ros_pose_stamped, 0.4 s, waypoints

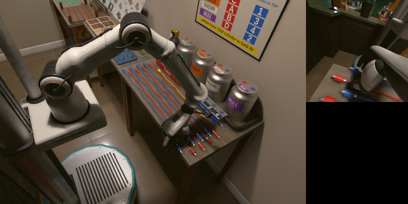R 447 -320 -2, -3 -34 -94, -100 9 0, 13, tips 25 42 154, 24 91 156, 9 62 105, -14 57 94, -30 55 85. Base. Camera 69 -696 866, 36 59 -72, 87 -50 2
pose: {position: {x: 0.4466, y: -0.3200, z: -0.0024}, orientation: {x: 0.666, y: -0.725, z: 0.115, w: 0.128}}
gripper: {position: 0.0128}
thumb: {thumb_x: 0.0246, thumb_y: 0.0423, thumb_z: 0.1542}
index: {index_x: 0.0245, index_y: 0.0912, index_z: 0.1563}
middle: {middle_x: 0.0089, middle_y: 0.0616, middle_z: 0.1053}
ring: {ring_x: -0.0140, ring_y: 0.0574, ring_z: 0.0940}
little: {little_x: -0.0304, little_y: 0.0554, little_z: 0.0848}
base: {forward: 0.0000, left: 0.0000, turn_left: 0.000}

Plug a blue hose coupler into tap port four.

pose: {position: {x: 0.4462, y: -0.3203, z: -0.0035}, orientation: {x: 0.667, y: -0.725, z: 0.113, w: 0.129}}
gripper: {position: 0.0066}
thumb: {thumb_x: 0.0246, thumb_y: 0.0463, thumb_z: 0.1542}
index: {index_x: 0.0255, index_y: 0.0862, index_z: 0.1563}
middle: {middle_x: 0.0088, middle_y: 0.0615, middle_z: 0.1055}
ring: {ring_x: -0.0141, ring_y: 0.0578, ring_z: 0.0933}
little: {little_x: -0.0296, little_y: 0.0550, little_z: 0.0843}
